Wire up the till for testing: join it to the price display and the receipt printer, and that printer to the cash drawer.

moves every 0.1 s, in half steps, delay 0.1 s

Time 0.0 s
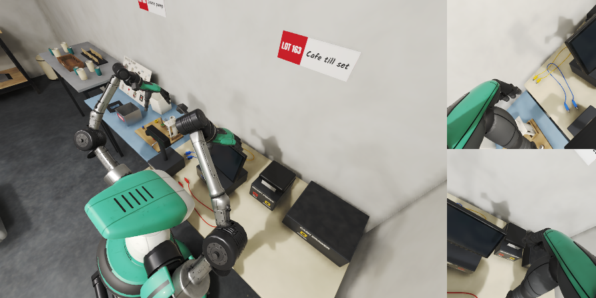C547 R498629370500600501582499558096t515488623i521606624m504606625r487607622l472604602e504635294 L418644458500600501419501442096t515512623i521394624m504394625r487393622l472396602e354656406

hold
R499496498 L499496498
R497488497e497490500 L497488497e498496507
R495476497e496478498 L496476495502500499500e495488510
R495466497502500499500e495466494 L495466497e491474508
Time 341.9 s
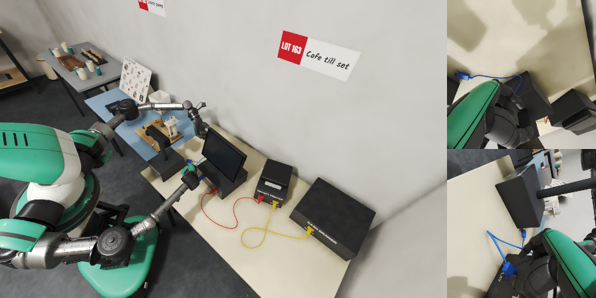C547 R465717401538585537427503569019t515523624i515571625m507543574r490540566l479539559e414675304 L484695459576507436517402509020t515478625i516429625m507457574r490460566l478461559e368668477

L472514494463466562500
L468512493468466563500
L465510494472466564500
L463506492474466565500
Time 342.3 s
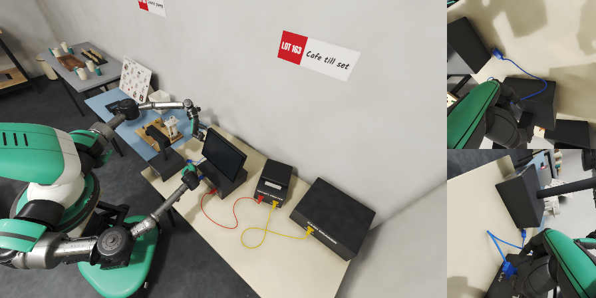C547 R465717401538585537427503569019t515523624i515571625m507543574r490540566l479539559e414675304 L478699459583529452551424541020t515478625i516429625m507457574r490460566l478461559e369667477

L460504493477464568500
L458502493484462568500
L455500494489462569500e514486495
L452498494491462568500e514480495
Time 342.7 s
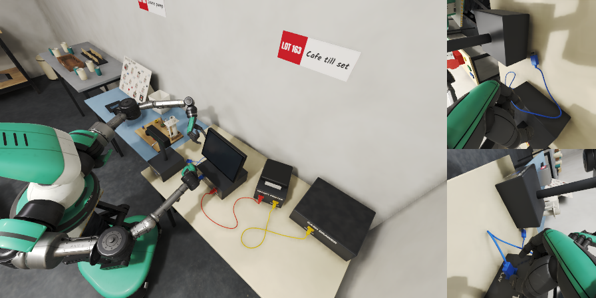C547 R465717401538585537427503569019t515523624i515571625m507543574r490540566l479539559e414675304 L469701458571562467564462567020t515478625i516429625m507457574r490460566l478461559e371665476

L451494496497460568500e512484494
L451494496501458568500
L454496495505458566500
L456500495508456566500
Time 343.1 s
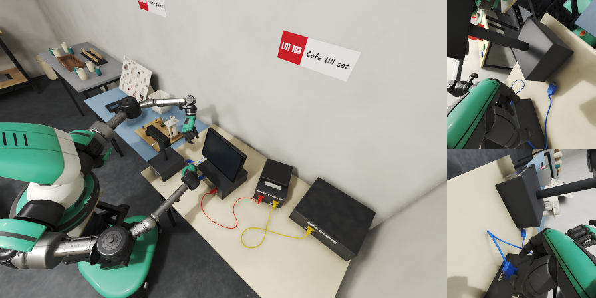C547 R465717401538585537427503569019t515523624i515571625m507543574r490540566l479539559e414675304 L459701457545587481555490583020t515478625i516429625m507457574r490460566l478461559e373662475

L459508492512454564500
L466522485514454558500
L476542479512456551500
L486562475509460542500
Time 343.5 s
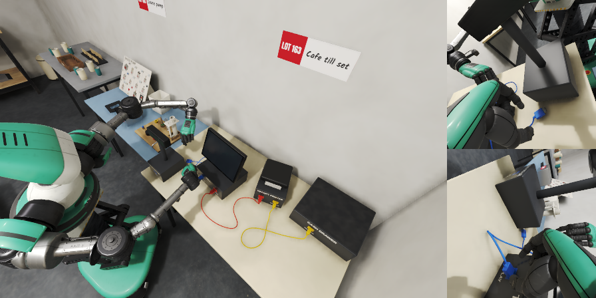C547 R465717401538585537427503569019t515523624i515571625m507543574r490540566l479539559e414675305 L448705455500600497522503598020t515478625i516429625m507457574r490460566l478461559e376661474

L493572472507466530500
L498570473506474519500e504506498
L500558477503482510500e506508499
L502540484499488504500e503510500
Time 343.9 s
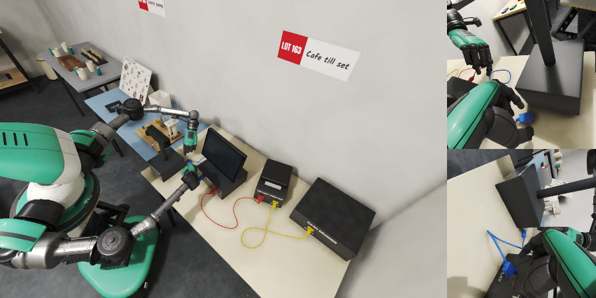C547 R465717401538585537427503569019t515523624i515571625m507543574r490540566l479539559e414675305 L446720450479598500498500600020t515478625i516429625m507457574r490460566l478461559e378664473

L502526491499492502500e500504500
Le497498500
L498500499
hold
